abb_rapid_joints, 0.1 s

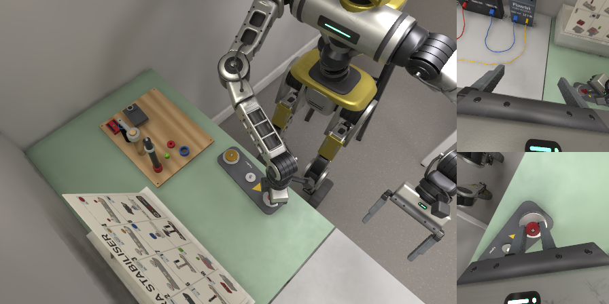R joints 72 -7 -100 60 -102 75 -64, 439 89 37, 0 0 -100, 72 70 0, 27. L joints -22 68 30 128 -119 66 21, 428 383 245, 69 -6 -72, -10 -99 -1, 110. Torso joints 471. Base. Camera 824 224 1004, -38 -31 -87, -64 77 1
T_ROB_R: MoveAbsJ [72.3,-7.2,-99.5,60.2,-102.0,75.4,-63.6], vmax, fine, tool0;
T_ROB_R: g_MoveTo 26.6;
T_ROB_L: MoveAbsJ [-21.6,68.3,29.6,128.0,-118.5,66.3,21.3], vmax, fine, tool0;
T_ROB_L: g_MoveTo 110.0;
Set_torso [471.1];
Set_base [0.0,0.0,0.0];

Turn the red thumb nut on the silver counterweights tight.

T_ROB_R: MoveAbsJ [71.6,-7.0,-98.1,60.4,-103.3,76.3,-36.3], vmax, fine, tool0;
T_ROB_R: g_MoveTo 17.8;
T_ROB_L: MoveAbsJ [-21.6,68.3,29.7,128.1,-118.6,66.4,21.4], vmax, fine, tool0;
Set_base [-0.2,0.0,0.0];
